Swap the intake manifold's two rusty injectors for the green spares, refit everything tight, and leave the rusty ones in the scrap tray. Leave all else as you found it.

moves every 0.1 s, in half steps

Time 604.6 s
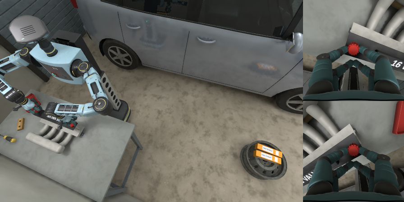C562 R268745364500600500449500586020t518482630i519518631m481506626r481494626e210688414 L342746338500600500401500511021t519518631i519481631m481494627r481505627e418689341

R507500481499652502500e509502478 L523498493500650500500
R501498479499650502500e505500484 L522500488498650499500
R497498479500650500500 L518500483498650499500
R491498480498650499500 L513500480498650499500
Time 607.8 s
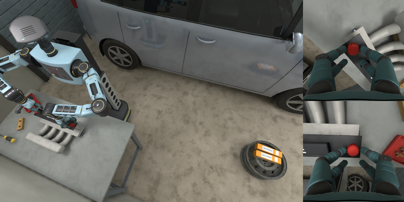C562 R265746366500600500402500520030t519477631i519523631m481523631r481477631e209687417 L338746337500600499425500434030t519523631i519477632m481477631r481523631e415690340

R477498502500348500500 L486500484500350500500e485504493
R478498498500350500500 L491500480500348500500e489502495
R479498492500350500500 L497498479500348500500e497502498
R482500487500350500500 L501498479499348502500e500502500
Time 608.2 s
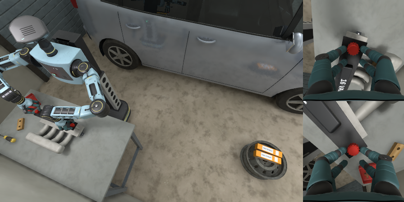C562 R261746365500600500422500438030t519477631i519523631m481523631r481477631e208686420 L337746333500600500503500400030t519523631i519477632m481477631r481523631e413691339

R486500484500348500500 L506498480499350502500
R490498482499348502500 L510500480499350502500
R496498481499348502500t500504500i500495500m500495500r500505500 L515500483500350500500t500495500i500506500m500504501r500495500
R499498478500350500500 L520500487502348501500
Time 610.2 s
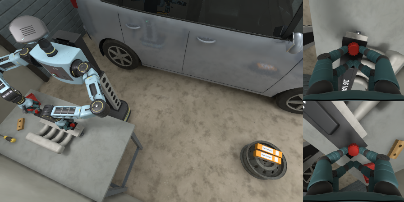C562 R262746366500600500407500462020t519482630i519518631m481506627r481494627e208687420 L337746335500600500474500403020t519518630i519482631m481494626r481506626e413691339

R525498506500652500500e506504483 L512498522500650500500
R523500500500650500500e504498482 L516498520498650499500
R524500496500650500500e507502478 L521498516498650499500
R520498491500650500500e507504478 L524498510498652499500
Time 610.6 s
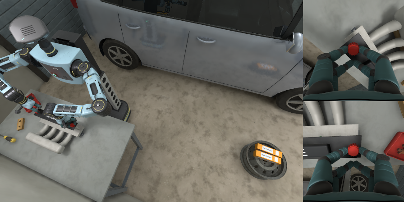C562 R266746366500600500412500547020t519482630i519518631m481506627r481494627e209687417 L339746338500600499409499458020t519518630i519482631m481494626r481506626e416690340

R517498487500652500500 L525498506501652498500
R515500483500652500500 L523498500501650498500e521488508
R510500480499652502500 L524498496500650500500e520486510
R506500480499650502500 L522498491498650499500
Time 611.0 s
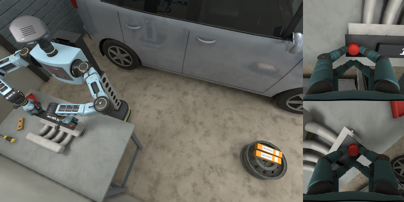C562 R268746363500600500479500598020t519482630i519518631m481506627r481494627e210688413 L343746338500600500409500542020t519518630i519482631m481494626r481506626e419688342

R499500478499650502500 L520498487498650499500
R494498480498650499500 L515498483498650499500
R491498480498652499500 L510498480500650500500
R486500484498652499500 L505498477500652500500
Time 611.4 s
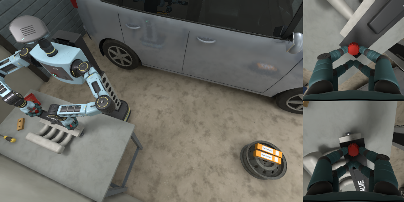C562 R267746359500600500562500578020t519482630i519518631m481506627r481494627e211690411 L346746335500600500474500597020t519518630i519482631m481494626r481506626e422687343

R482500487500650500500e499502502 L500498477500652500500
R479500492500650500500 L495498478500650500500
R476500497500650500500 L491498480500650500500e486490491
R477500502500650500500 L486498484498650499500
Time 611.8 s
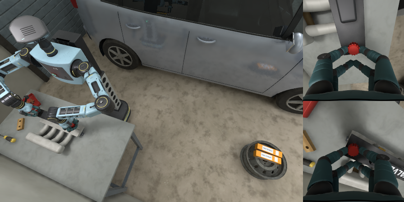C562 R264746357500600500600500503020t519482630i519518631m481506627r481494627e211690412 L345746331500600500558500582020t519518630i519482631m481494626r481506626e421687343

R477498507500644500500t500512496i500481492m500491496r500508496 L482498487498644499500t500488496i500520492m500508497r500492497
R484498507500604500500t500504499i500493498m500497499r500503499 L486498491500604500500t500496499i500507498m500503499r500497499
R491500506500558500500t500499500i500501500m500501500r500499500 L492498497500558500500t500501500i500499500m500499500r500501500
Rt500497500i500503500m500503500r500497500 L497498501499524502500t500503500i500497500m500497500r500503500
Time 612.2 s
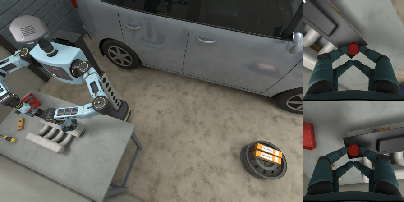C562 R261746358500600500586500449023t519481631i519520631m481507627r481493627e210691414 L343746329500600500592500539023t519520631i519480631m481493627r481507627e419686341

R501500503499500502500t500495500i500504500m500504500r500496500 L501500503499500502500t500504500i500496500m500496500r500504500
R508498498499454502500 L507500504500454500500
R515498498500406500500t500499500m500504501r500496501 L512500510500406500500t500501500m500494501r500507501
R521498497500370500500m500509502r500491502e508494479 L517498515500370500500m500491503r500509503
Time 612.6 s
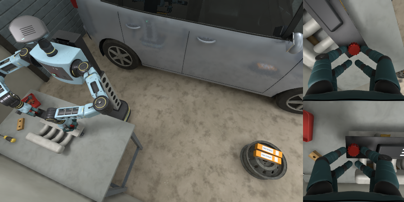C562 R263746357500600500597500478030t519477631i519523631m481511628r481489628e210691414 L344746330500600500576500564029t519523631i519477631m481488627r481512627e419686342

R523500500500356500500m500510503r500490503e507494481 L516500520500356500500m500490503r500510503
R525500506500352500500m500509503r500491503e505492484 L513500525500350500500
R521498511500350500500t500500501m500506502r500494502e505494489 L507500526500350500500m500495502r500505502e508498503
R518498516500348500500m500504501r500496501e500492496 L500498526499348502500t499500500m500497501r500503501
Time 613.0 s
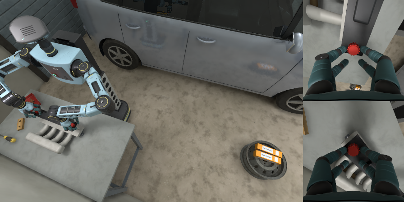C562 R266746358500600500581500559030t519477631i519523631m481521631r481479631e211690411 L346746333500600500501500600029t519523631i519477631m481479630r481521630e422687343

R516498520500348500500 L497498524499348502500m500497501r500503501
R512500522500350500500 L492500524502348501500
R508500524500350500500r500499500 L487500520502350501500
R503500525500350500500 L482500517500350500500
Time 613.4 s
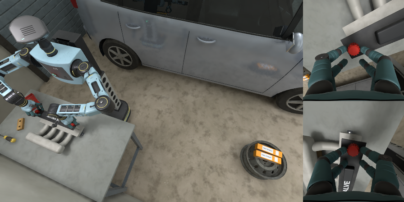C562 R268746361500600500506500600030t519477631i519523631m481522631r481478631e211689412 L344746337500600500424500565029t518523631i519477631m481477631r481523631e421688343

R496498526500348500500 L480498513500350500500
R492498524500348500500 L478498509500348500500
R487498520500348500500e492488521 L476498504499348502500e477506488
R484500518500350500500e491488522 L477498500499348502500e479504489
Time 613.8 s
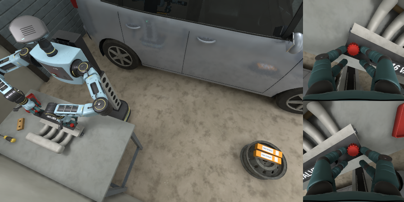C562 R267746365500600500427500568030t519477631i519523631m481522631r481477631e210688415 L340746338500600500402500483029t518523631i519477631m481477631r481523631e417689341

R482500514500350500500e491488522 L480500494500350500500e476504490
R479500511500350500500 L481500488500350500500
R478498505500348500500 L485500486500350500500
R477498500500348500500 L490500482499348502500
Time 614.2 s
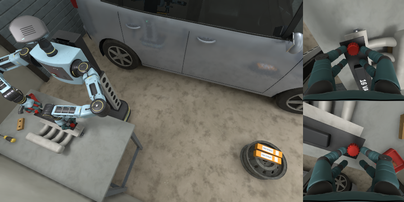C562 R263746366500600500401500487030t519477631i519523631m481522631r481477631e208687419 L337746336500600500450500413029t518523631i519477631m481477631r481523631e414690339

R478498493500348500500 L494498480499348502500
R480500490500350500500 L499498478499348502500
R485500486500350500500e499492497 L504500479500350500500e500502500
R489500484500350500500 L508500479500350500500
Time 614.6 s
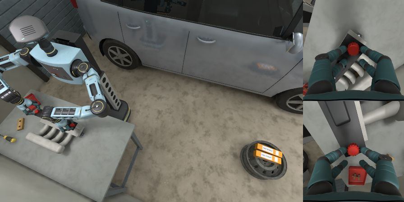C562 R260746364500600500446500416030t519477631i519523631m481522631r481477631e208686420 L337746332500600500535500406029t518523631i519477631m481477631r481523631e413692339

R493498481499348502500t500506499i500494499m500496500r500504500 L513498482500350500500t500496500i500506499m500505500r500495500
R497498479499348502500 L517498485499348502500
R501498479500356500500t500506500i500494500m500496500r500504500 L519498488499356502500t500496500i500506500m500505500r500495500
R504498486500398500500t500499500i500500499m500496500r500504500 L516500493499398502500t501500500i500501500m500501500r500499500
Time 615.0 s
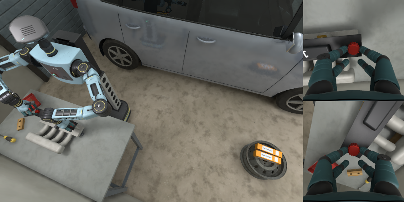C562 R259746360500600500528500404023t519481631i519520632m481519631r481481631e208686418 L340746329500600499594500465023t518520631i519480631m481482631r481518631e415693340

R503500492500444500500t500503499i500494498m500496499r500504499 L508500498500444500500t500495498i500510497m500509497r500492497
Rt500510496i500485494m500488495r500512495 Lt500489496i500519492m500517493r500483493
Rt500516494i500477491m500480491r500520491 Lt500485494i500525489m500522490r500478490
Rt500516493i500476490m500481491r500519491 Li500523489m500516492r500484492
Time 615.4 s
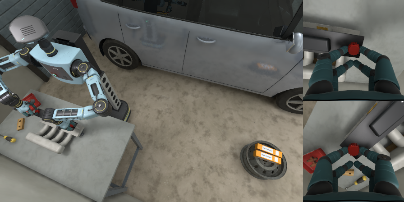C562 R259746360500600500542500409020t519482631i519519630m481506626r481494626e209686417 L340746329500600499598500480020t518519630i519482631m481494626r481506626e416693341

Rt499517493i500475489m500487494r500513494 L502498501t500484494i500524489m500511495r500489495
Ri500475490
R502498501r500510496
Rt500516494
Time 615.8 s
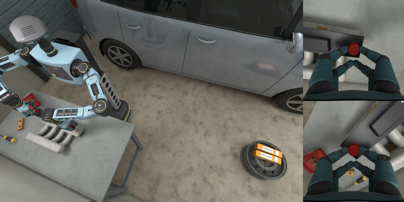C562 R260746360500600500542500409020t519483630i519519631m481506626r481494627e209686417 L340746329500600499598500479020t518518630i519482631m481495627r481506627e416693341

L502496501
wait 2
R499498509500548500500 L495498504500550500500
R499498516500598500500e495496511 L487498509500598500500e488492493
R501500522500634500500e496496514 L484498514500634500500e486490491
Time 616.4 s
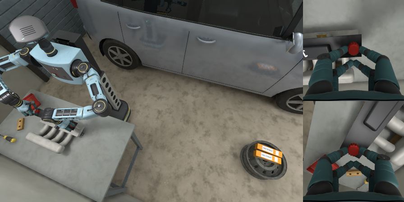C562 R259746361500600500511500401020t518482631i519518631m481506626r481494627e208686418 L339746329500600499586500449020t519518630i519482631m481495627r481506627e415693340

R504500524500646500500 L487498518500646500500e484490492
R509500522500650500500 L489498521501650498500
R513500520500650500500 L494498525501650498500
R517500518500652500500 L498498525500650500500
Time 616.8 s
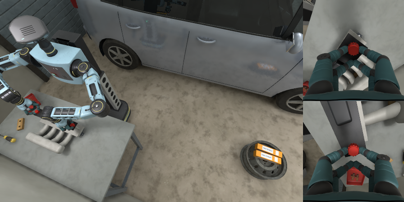C562 R260746365500600500432500427020t518482631i519518631m481506626r481494627e208686420 L337746333500600500517500402020t518518630i519482631m481495627r481506627e413692339

R520498513500652500500 L503498525500650500500
R522500509500652500500 L508498524500650500500
R524500503500650500500e506504483 L514498523498650499500
R524500499500650500500e507500478 L519498519498652499500
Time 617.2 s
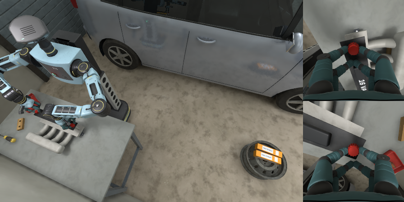C562 R264746366500600500400500505020t518482631i519518631m481506626r481494627e208687419 L338746336500600500436499423020t518518630i519482631m481495627r481506627e414691340

R523500493500650500500 L522498514498652499500
R521498489500652500500 L524498510501650498500e517484506
R518498486500652500500 L526496504501650498500e521484508
R514500481500652500500 L526498500498650499500
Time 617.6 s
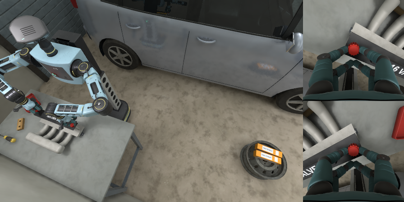C562 R268746364500600500440500580020t518482631i519518631m481506626r481494627e210688415 L341746338500600500400500501020t518518630i519482631m481495627r481506627e417689341

R510500480500650500500 L525498494498650499500
R504500479500650500500 L522498491498650499500
R499500478500652500500 L521496485500650500500
R495498478500652500500 L516496482500650500500
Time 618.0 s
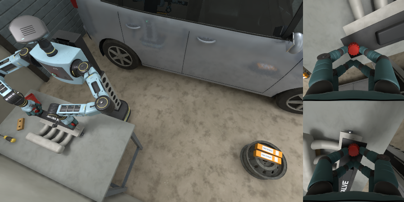C562 R268746360500600500522500597020t517483631i519519631m481506626r481494627e211689412 L345746336500600500436500577020t519518630i519482631m481495627r481506627e421688343

R491498480499652502500i499476489m500490495r500510495 L511496479500650500500
R487498483499652502500i499475489e502500497 L507496478498650499500e504488498
R482500487499652502500i498475489 L502496478498652499500
R475500494500654500500i498475489 L497496479500652500500
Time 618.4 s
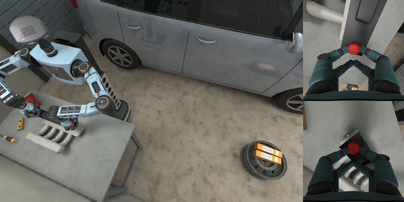C562 R267746356500600500589500546018t516483631i519518631m481506627r481494627e212690410 L346746332500600500517500599020t520519630i519483631m481495627r481506627e422687343

R472500504500654500500t503515494i498477490m500491496r500509496 L491496480500652500500
R471500512500654500500t502514494i500480491m500492496r500508496 L485496483498652499500
R475498522500644500500t502512495i500484493m500494497r500506497 L478496493497644501500i501522490
R482498524500602500500t502510496i500487494m500496498r500504498 L479496503499604502500i501521490
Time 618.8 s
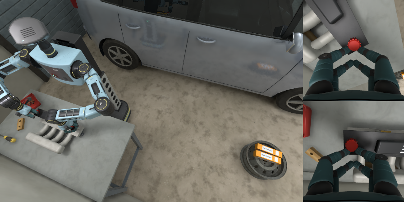C562 R262746354499600499593500463008t516486629i519510628m481506627r481494627e211691413 L345747327500600500585500553012t518515629i519487629m481495627r481506627e420686342

R493498526501556498500t502508498i500492497m500497499r500502499 L483494515499558502500
Rt502505499i500495498m500499500r500501500
Rt503502499i500497499m500501500r500498500
Rt503500499i500499499m500503501r500496501
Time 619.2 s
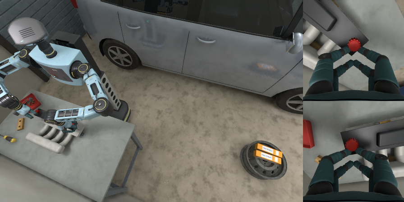C562 R261746354500600499586500449007t516488630i519512629m481508627r481493627e210691415 L344746327500600499592500539014t518516629i519486629m481495627r481506627e420686342

Rt503499500i500501500m500505502r500495502
Rt501498500i500501500m500505502r500495502 Lt500493498i500510496m500505497r500494497
Rt501494501i500505501m500509502r500492502 Lt500501500i500501500m500499500r500499500
R507498523t502490501i500510502m500512502r500488502 Lt500502500i500498500m500498500r500502500
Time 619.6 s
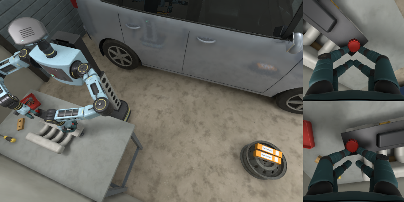C562 R261746355500600499586500449015t515484630i519515630m481514630r481486630e210691415 L344746327500600499592501538018t518518630i519483630m481493627r481506627e420686342

Rt502490501i500510502m500512502r500488502 L497496517t500504500i500497500m500496500r500504500
Rt502493500i500508501m500508501r500492501 Lt501505500i500496499m500490501r500511501
Rt502497500i500505500 Lt501506501i500497500m500488503r500513503
Ri500502500 Lt500504501i500497500m500488503r500512503
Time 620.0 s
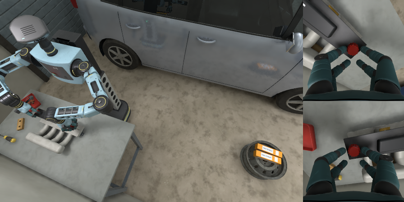C562 R261746358500600500586500449034t518475631i519525631m481524631r481476631e210691415 L343746330500600499592501538031t519524631i519477631m481483629r481517629e419687342

Lt500501501m500492503r500508503
R501492503t500488500i500512500m500513500r500487500 L502492501t500510500i500488500m500483501r500516501
R501478506t500482500i500518500m500519500r500481500 L502478504t500518500i500481500m500478501r500522501
R496456510500494500500i500516500e496476502 L508454505500494500500
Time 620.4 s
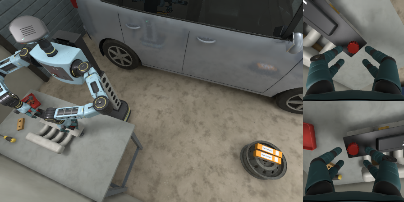C562 R261744358500600500586500449058t518462631i519537631m481536631r481464631e210691414 L344744329500600499592501538057t519537631i519464631m481465631r481535631e419686342

R489430517500482500500t500492500 L521428508500482500500
R480412532500460500500m500504500 L546412513500460500500
R466406554500434500500 L578406518500434500500
R454408573500412500500 L606412524501412498500
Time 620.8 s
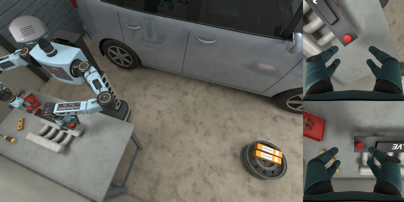C562 R257730363500600499596499473069t518457631i519543631m481543631r481458631e208685419 L352730331499600499580501561069t519543631i519457631m481458631r481542631e425682345

R444416585500396500500 L624418528501396498500
R446430582502400501500 L617432528503402499500
R457448565501418503500 L595448522503420499500
R472466544502446501500 L563466513501446498500
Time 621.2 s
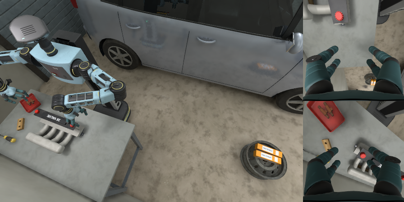C562 R249719375500600499597500525069t518457631i519543631m481543631r481457631e205681435 L370719335499600499539501592069t519543631i519457631m481458631r481542631e440679360

R483482523502470501500 L533482507501470498500
hold
R498498503
hold
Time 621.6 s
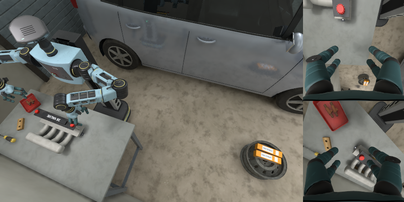C562 R247718377500600500594500534069t518457631i519543631m481543631r481457631e205680438 L373718336500600500530500595069t519543631i519457631m481458631r481542631e442679363

hold
L501500503
hold
L499502502
hold
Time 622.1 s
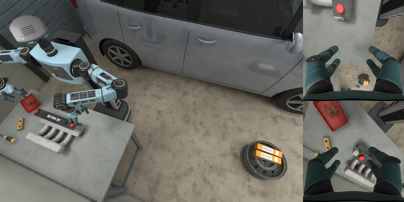C562 R247718377500600500594500534069t518457631i519543631m481543631r481457631e205680438 L373718336500600500530500595069t519543631i519457631m481458631r481542631e442679363

hold
hold
hold
hold
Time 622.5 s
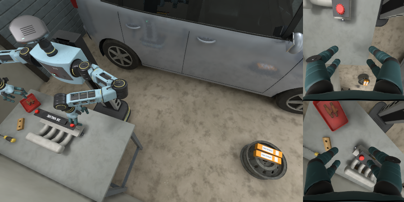C562 R247718377500600500594500534069t518457631i519543631m481543631r481457631e205680438 L372718336500600500530500595069t519543631i519457631m481458631r481542631e442679363

hold
hold
hold
hold
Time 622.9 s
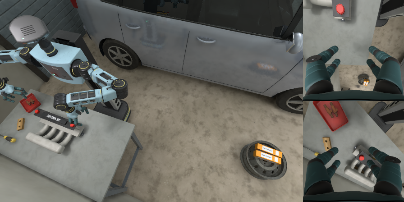C562 R247718377500600500594500534069t518457631i519543631m481543631r481457631e205680438 L372718336500600500530500595069t519543631i519457631m481458631r481542631e442679363

done
